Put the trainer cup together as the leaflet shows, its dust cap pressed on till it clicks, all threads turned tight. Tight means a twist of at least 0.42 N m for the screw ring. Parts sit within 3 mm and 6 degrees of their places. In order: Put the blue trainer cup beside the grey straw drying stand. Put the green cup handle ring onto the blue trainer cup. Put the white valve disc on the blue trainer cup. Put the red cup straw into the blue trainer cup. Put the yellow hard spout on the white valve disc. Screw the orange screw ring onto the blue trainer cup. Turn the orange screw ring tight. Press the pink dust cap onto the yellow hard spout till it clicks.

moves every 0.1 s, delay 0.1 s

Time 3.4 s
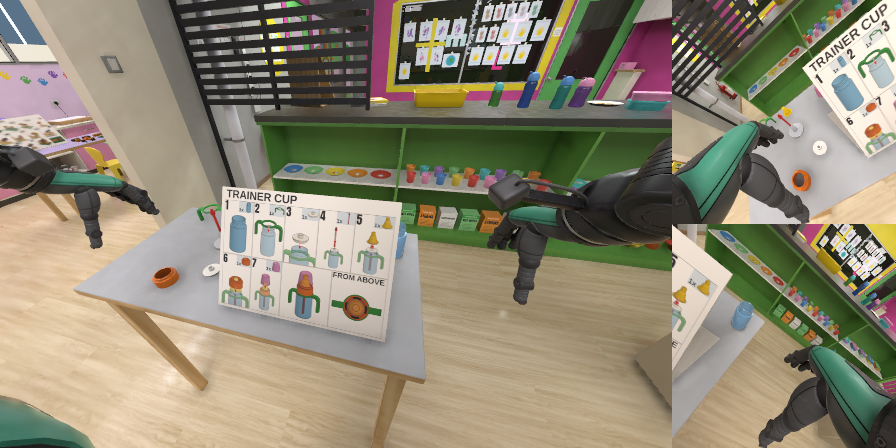C535 R567566316500600501525499597096t515488623i521606624m504606625r487607622l472604602e619552239 L389562345500600499475499403096t515512623i521394624m504394625r487393622l472396602e380563256 E515528

hold
B500499506
B502495520
B504490539
R501500500 L501499500 B505486554
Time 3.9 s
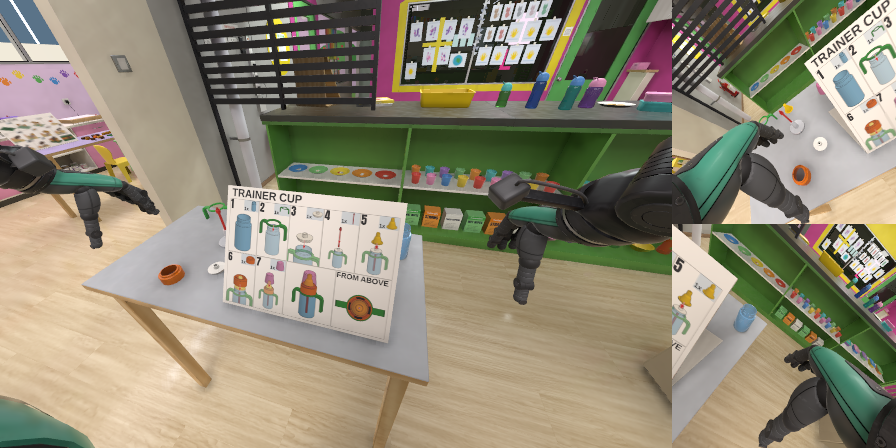C535 R567566316500600501525499597096t515488623i521606624m504606625r487607622l472604602e619552237 L389562345500600499475499403096t515512623i521394624m504394625r487393622l472396602e380563257 E515528

B505484563
B506484564
B505486557
B504490542
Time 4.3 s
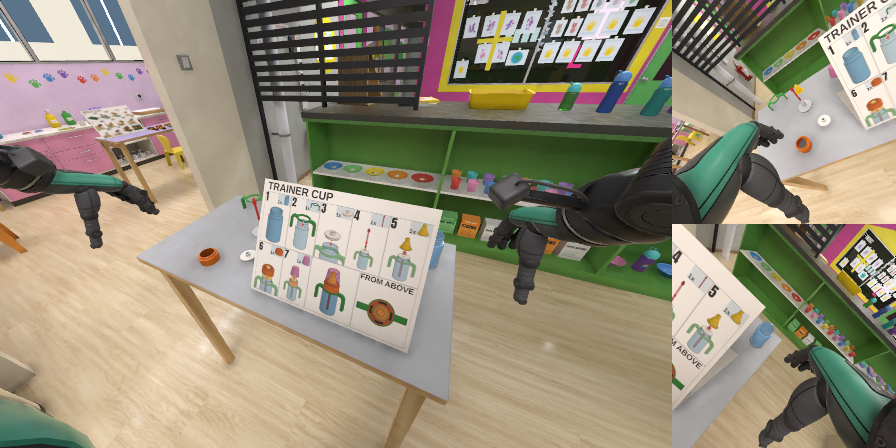C535 R567566316500600501525499597096t515488623i521606624m504606625r487607622l472604602e619552236 L389562346500600500475500403096t515512623i521394624m504394625r487393622l472396602e380563258 E515528

B502495522
hold
hold
hold
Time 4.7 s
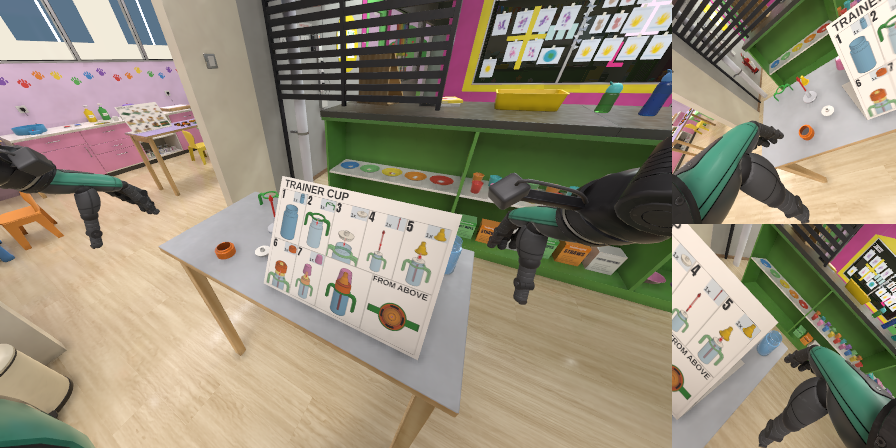C535 R567566316500600501525499597096t515488623i521606624m504606625r487607622l472604602e619552239 L389562345500600500475499403096t515512623i521394624m504394625r487393622l472396602e380563256 E515528

hold
hold
hold
Ri501500500r500495501
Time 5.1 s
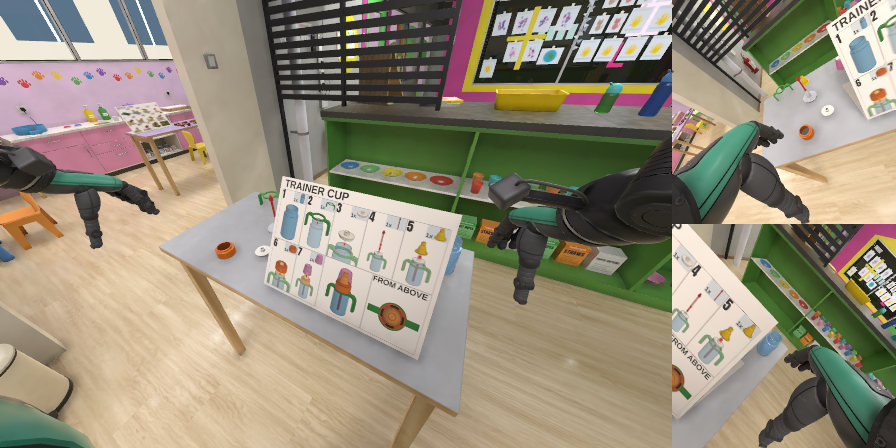C535 R567566316500600501525499597096t515488623i521606624m504606625r487607622l472604602e619552239 L389562345500600499475499403096t515512623i521394624m504394625r487393622l472396602e380563256 E515528

Rm501500500r500472499l501485506
Ri502500500m502500500r501440477l505454502
Rr502441452l507436478
Rr504465447l506452454
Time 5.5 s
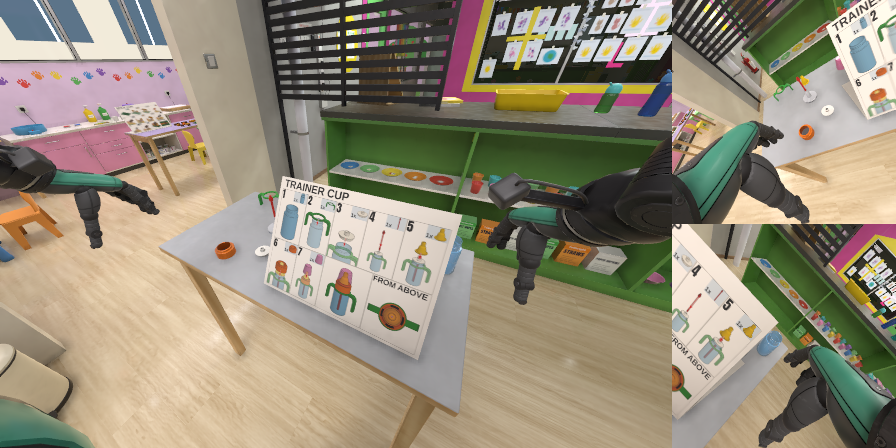C535 R567566316500600501525499597096t515488623i523605624m505606625r485560612l473573609e619552239 L389562345500600499475499403096t515512623i521394624m504394625r487393622l472396602e380563256 E515528

Rr502491466
Rl501499477
Rr500500497l501500495
R500500501500499500500t500504501i501493501m500496500l500501496
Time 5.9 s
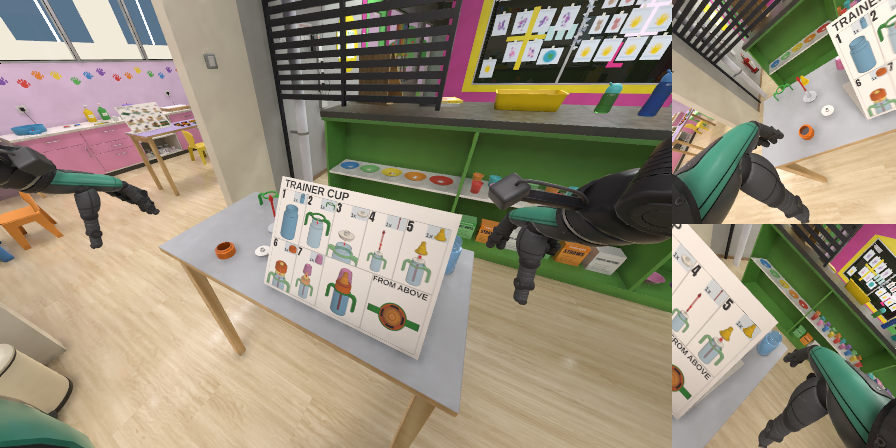C535 R567566316500600501525499597096t515488623i523606624m506606625r490540567l479538562e619552239 L389562345500600499475499403096t515512623i521394624m504394625r487393622l472396602e380563256 E515528

R502499504500497500500t500510501i501487501m500490500
R504499510500494500500t500511501i500486501m500488500l500501498
R507499518500490500500t500512500i500489500m500488500
R509500526500485500500t500505500i500496500m500495500
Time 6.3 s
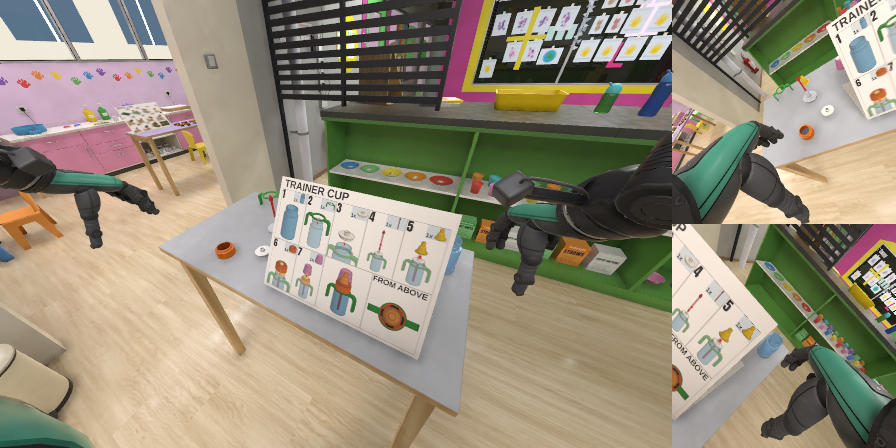C535 R568566318500600501520499598081t515498624i524592626m506596625r490540566l478539560e619552239 L389562345500600499475499403096t515512623i521394624m504394625r487393622l472396602e380563256 E515528

R511503532500482500500t500506500i500497500m500495500
R511507535501480501500i500499500m500499500
R510513536501479501500t500509500i500496500m500496500r500500498l501500499
R509517536501478501500t500502500i500499500r500500499l501500500
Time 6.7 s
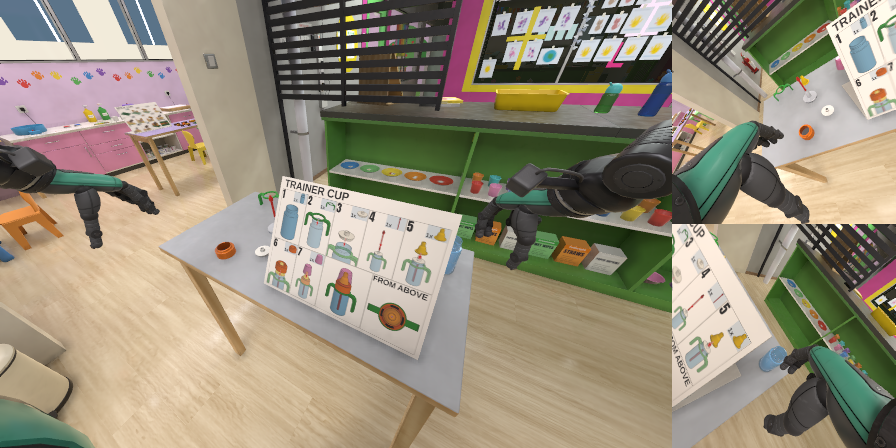C535 R572568331500600500495500600069t515505624i524588626m506590625r490540566l478539560e617553242 L389562345500600499475499403096t515512623i521394624m504394625r487393622l472396602e380563256 E515528

R506521537501478500500i500501500
R505522537501479500500i500502500r500500501
R503523537501479500500
R502522537501479501500t500499500
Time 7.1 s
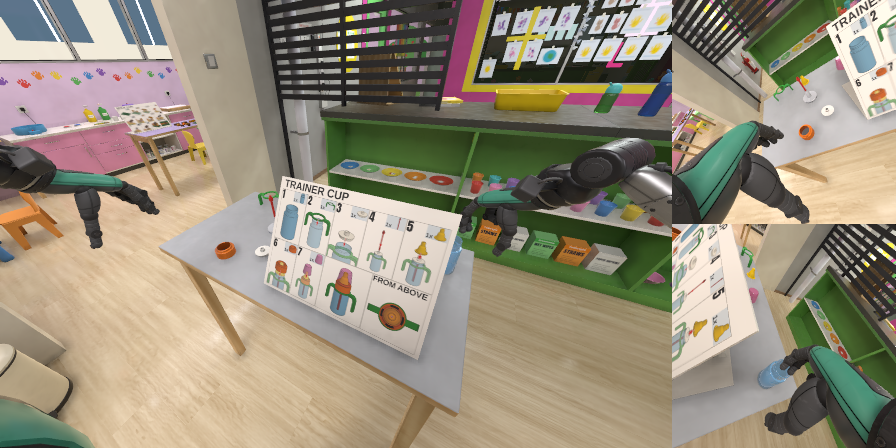C535 R574576346500600500466500594066t515507624i524588626m506588625r490540566l479539559e613556249 L389562345500600499475499403096t515512623i521394624m504394625r487393622l472396602e380563256 E515528

R500522538501479501500
R499522537501480500500
R498520533501481500500
R497517527501484500500
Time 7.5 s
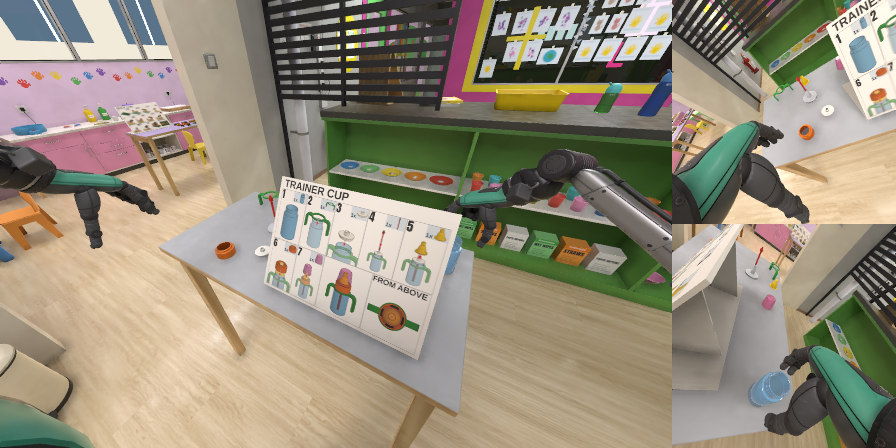C535 R575584361499600500441499580066t515506624i524588626m506588625r490540566l479539560e603557261 L389562345500600499475499403096t515512623i521394624m504394625r487393622l472396602e380563256 E515528

R497511519501489500500
R498506511501494500500
hold
R500500501
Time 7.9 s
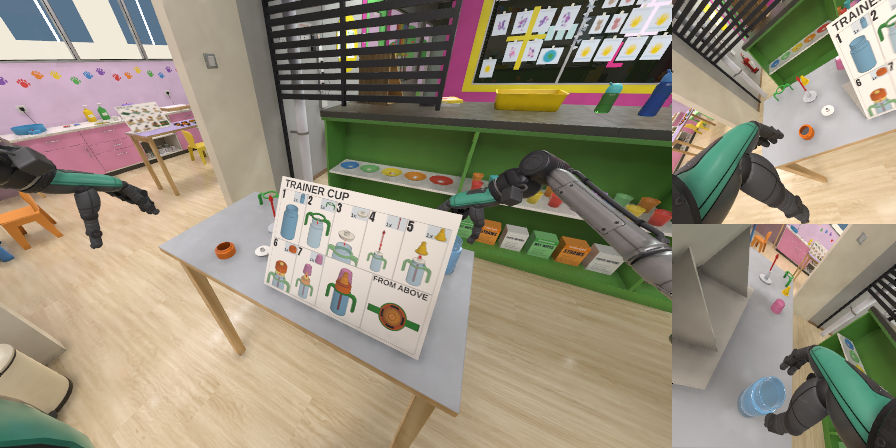C535 R574588368499600500430499571067t515506624i524588626m506588625r490540566l479539560e593554270 L389562345500600499475499403096t515512623i521394624m504394625r487393622l472396602e380563256 E515528

hold
hold
hold
R500502499
R499505499
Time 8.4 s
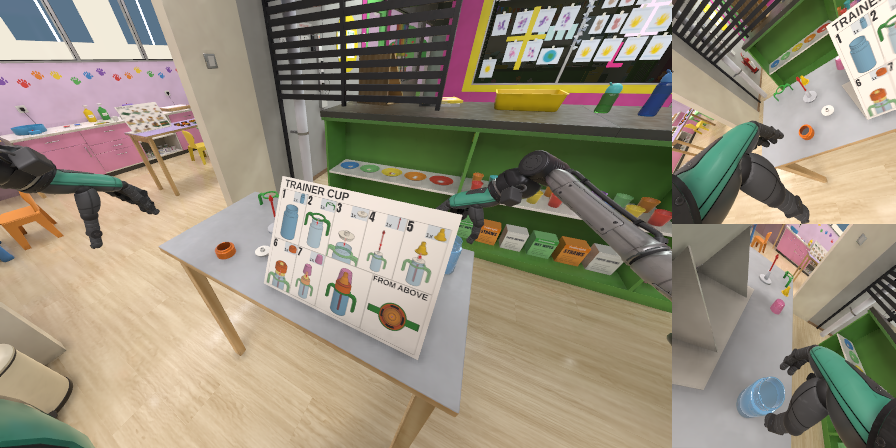C535 R574589368499600501430499571067t515506624i524588626m506588625r490540566l479539560e593554270 L389562345500600499475499403096t515512623i521394624m504394625r487393622l472396602e380563256 E515528

R499511499500500499500
R499514499t500503500i500498500m501497500
R499514499t500509500i500492500m501492500
R500510499t500512500i500489500m500488500
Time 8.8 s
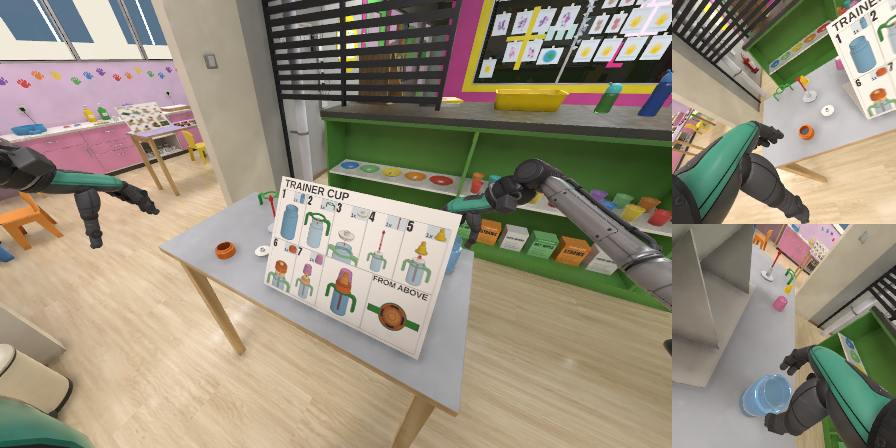C535 R574593368500600501430499571064t515507624i524587626m506586625r490540566l479539560e593556270 L389562345500600499475499403096t515512623i521394624m504394625r487393622l472396602e380563256 E515528

R500504500t500512500i500488500m500488500
R500501500t500502500i500499500m500499500
Rt500510499i499496499m500496499r500500498l500500499
Rt501520496i499492498m500493497r500500497l500500497
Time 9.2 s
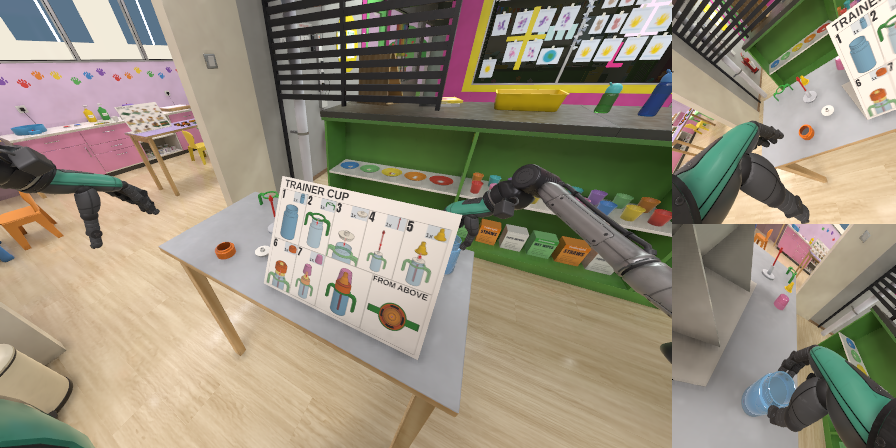C535 R574595368500600501430499571046t515517624i524578626m506577625r490540566l479539559e592557269 L389562345500600499475499403096t515512623i521394624m504394625r487393622l472396602e380563256 E515528

Rt502525494i499487498m499488497
Rr500500497l501500497
Rt502524494i499485498m500487497r500500497l501501498
R499499500l501501498
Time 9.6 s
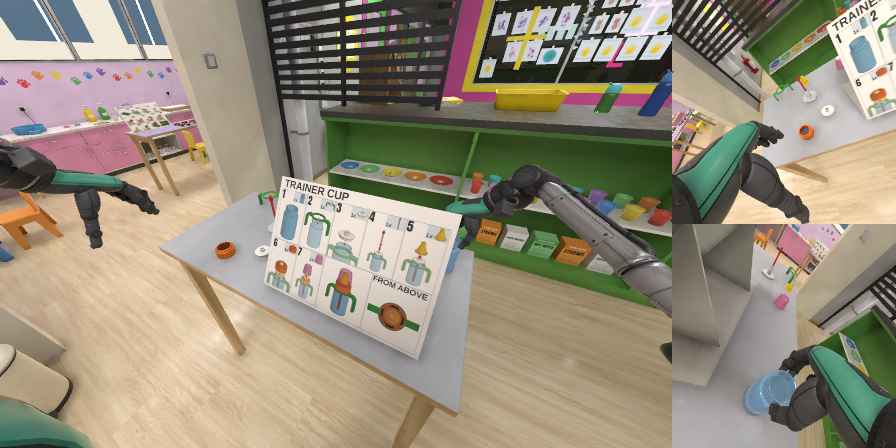C535 R573595368500600501430499571042t515520624i524578625m506576625r490540563l479539556e592557269 L389562345500600499475499403096t515512623i521394624m504394625r487393622l472396602e380563256 E515528

Rr500500497l500500498
Rl500500498
Rt502522495i498487498m499489497r500501497l500500498
Rt502521495i498488498m499490497l500501498
Rt502520496i499489498r500501498l500501498
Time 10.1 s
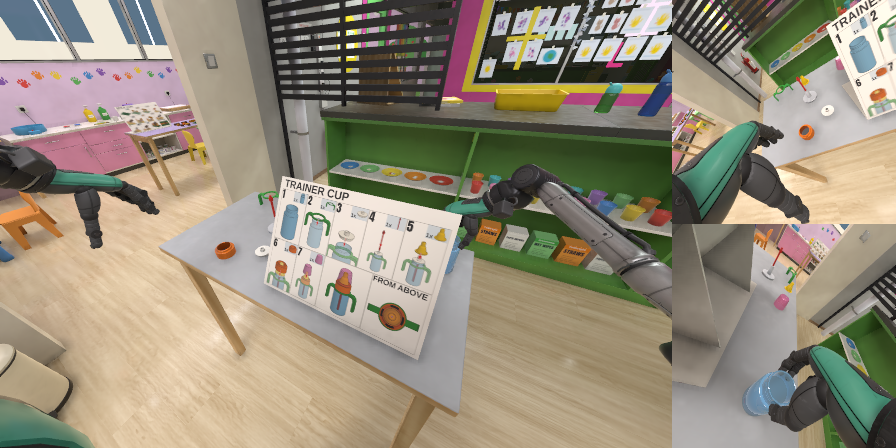C535 R573595368500600501430499571042t515519624i524577626m506575625r490540559l479540553e592557270 L389562345500600499475499403096t515512623i521394624m504394625r487393622l472396602e380563256 E515528

R500497500t502519496m500491498r500501498
R500494500l500501499
R500487500r500501499
R500477502500502500500
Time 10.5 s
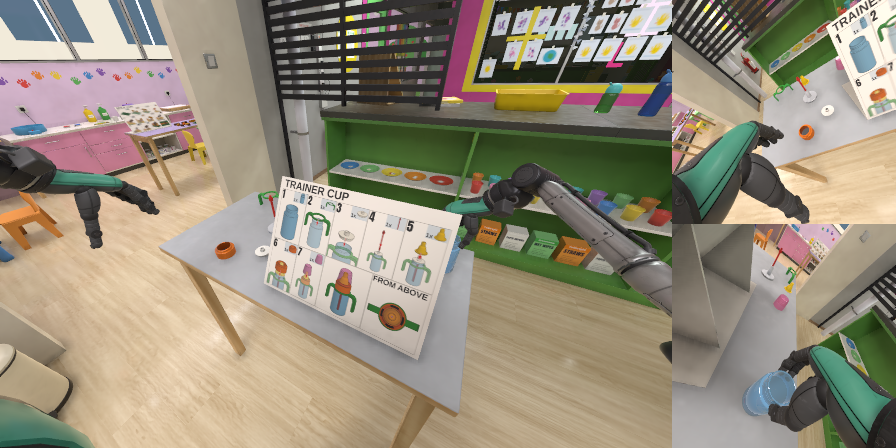C535 R573594368500600501430499571042t515519624i524577625m506575625r490541557l478541551e592556270 L389562345500600499475499403096t515512623i521394624m504394625r487393622l472396602e380563256 E515528

R500464504500504500500
R500454505500506500500t501518496i498490498r499502499e502477505
R501446506500508500500m500492498
R504442505500510500500
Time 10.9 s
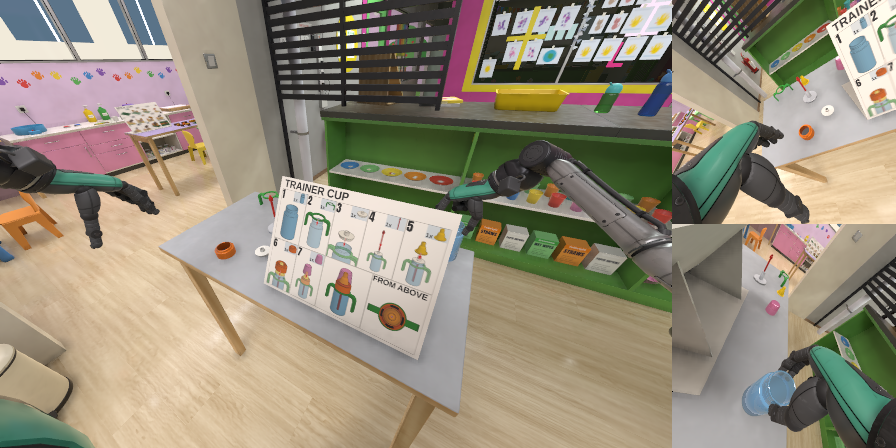C535 R573582369500600501433499575042t515519624i524577625m506575625r490542556l478542551e593551271 L389562345500600499475499403096t515512623i521394624m504394625r487393622l472396602e380563256 E515528

R504444504500511500500t502519496i499489498m500491497
R506450501500510500500t502521495
R506461500500508500500m500490497
R505474499500505500500i499488498
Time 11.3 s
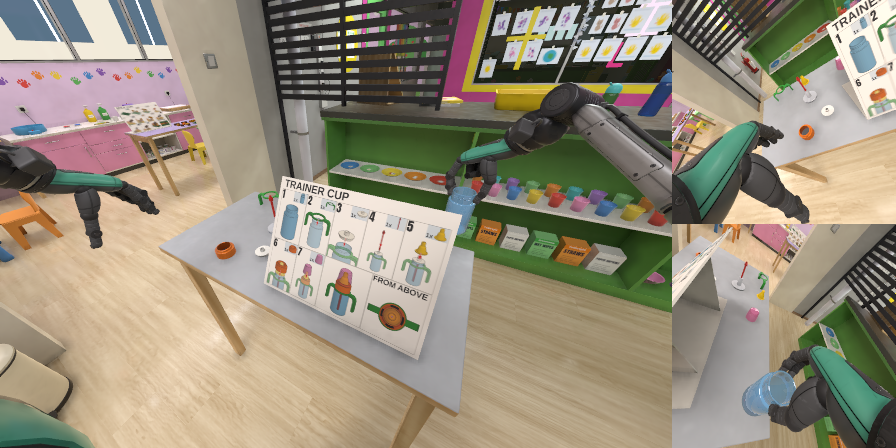C535 R575558370499600501446499584042t515518624i524577625m507575625r490543556l478542551e592539273 L389562345500600499475499403096t515512623i521394624m504394625r487393622l472396602e380563256 E515528

R503486499500503500500t502522495
hold
hold
R500499500
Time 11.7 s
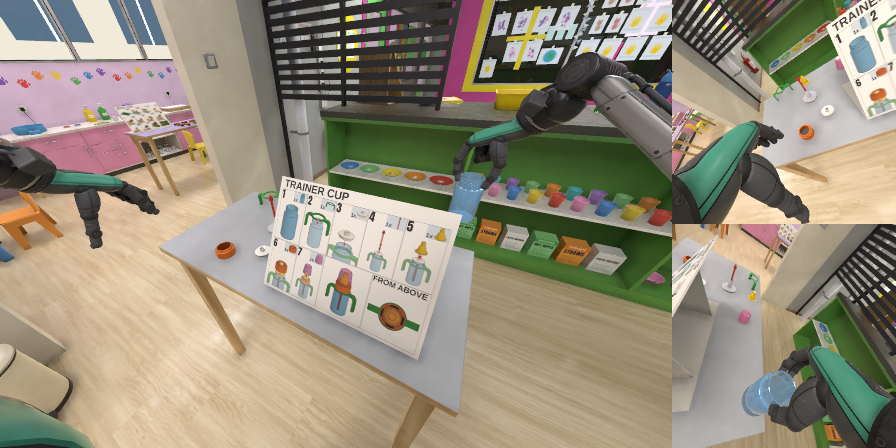C535 R576553370499600501449499586042t515518624i524576625m507575625r490543556l478542551e592537273 L389562345500600499475499403096t515512623i521394624m504394625r487393622l472396602e380563256 E515528

hold
hold
B501502500
B501506500
B502512499
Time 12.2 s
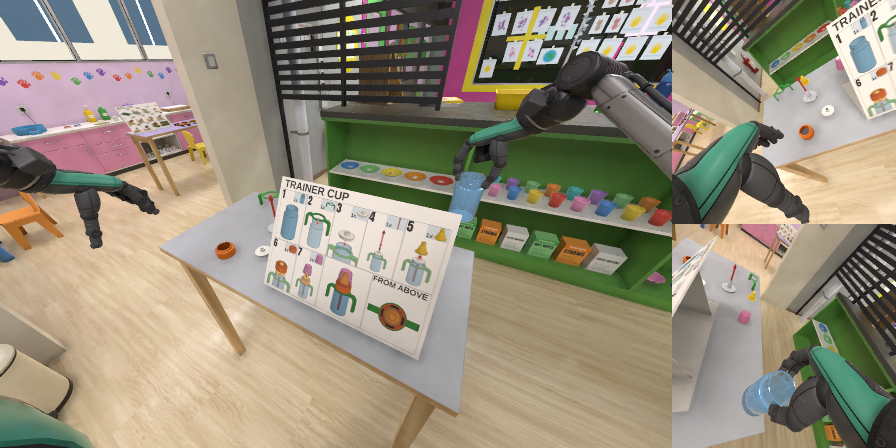C535 R576552370499600501449498586042t515518624i524576625m507575625r490543556l478542551e592537273 L389562346500600500475499403096t515512623i521394624m504394625r487393622l472396602e380563256 E515528

B503517497
B505522496
B506526496
B506531495
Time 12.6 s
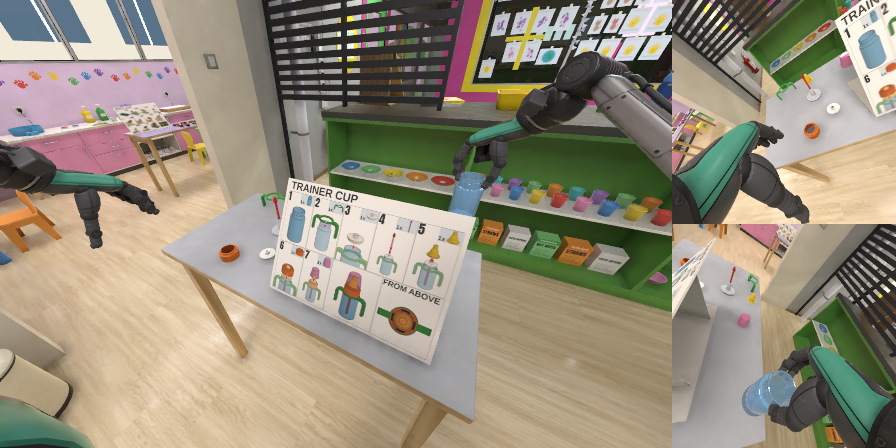C535 R576552370499600501449499586042t515518624i524576625m507575625r490543556l478542551e593537273 L389562346500600500475499403096t515512623i521394624m504394625r487393622l472396602e381563255 E515528

B507535494
B508540493
B510544493
B510549492
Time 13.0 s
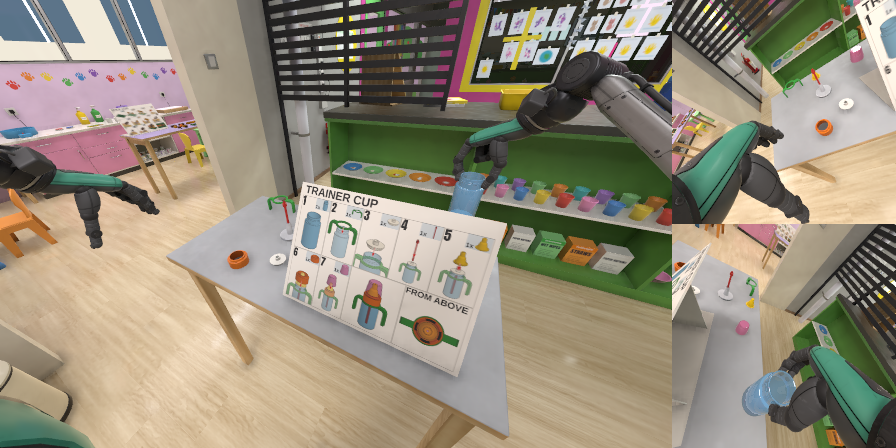C535 R576552370499600501449498586042t515518624i524576625m507575625r490543556l478542551e594537273 L389562346500600500475499403096t515512623i521394624m504394625r487393622l472396602e381563255 E515528

B511552492
B512556491
B513559491
B513563490
